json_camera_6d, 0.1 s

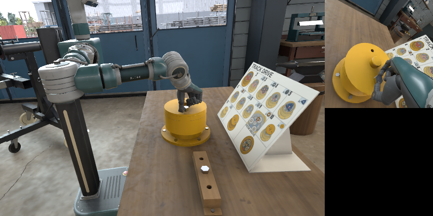R 95 9 762, 6 91 41, 57 -36 73, 11, tips 17 28 107, 18 64 108, 7 43 74, -10 40 66, -21 39 60. Base. Camera 453, -6 -91 -40
{"arm": {"position": [0.095, 0.009, 0.762], "rotation": [-0.816, -0.193, 0.544, 0.575, -0.362, 0.734], "gripper": 0.011, "thumb": [0.017, 0.028, 0.107], "index": [0.018, 0.064, 0.108], "middle": [0.007, 0.043, 0.074], "ring": [-0.010, 0.040, 0.066], "little": [-0.021, 0.039, 0.060]}, "base": [0.000, 0.000, 0.000]}

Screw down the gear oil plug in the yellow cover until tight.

{"arm": {"position": [0.095, 0.009, 0.763], "rotation": [-0.754, -0.232, 0.614, 0.655, -0.336, 0.677], "gripper": 0.000, "thumb": [0.018, 0.040, 0.101], "index": [0.020, 0.052, 0.102], "middle": [0.007, 0.043, 0.072], "ring": [-0.010, 0.040, 0.064], "little": [-0.021, 0.039, 0.058]}, "base": [0.000, 0.000, 0.000]}
